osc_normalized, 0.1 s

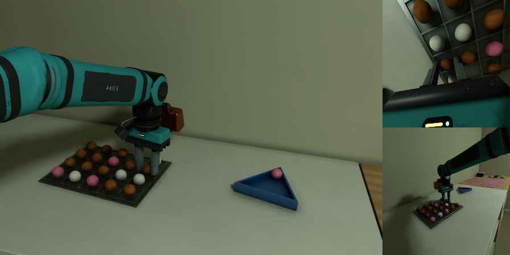R 837 127 27, 0 0 -100, -12 99 0, 35. Camera 166 -444 558, 76 50 -42, 56 -83 5

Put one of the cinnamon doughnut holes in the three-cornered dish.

[-0.003, -0.001, 0.000, 0.012, -0.004, 0.000, 0.42]
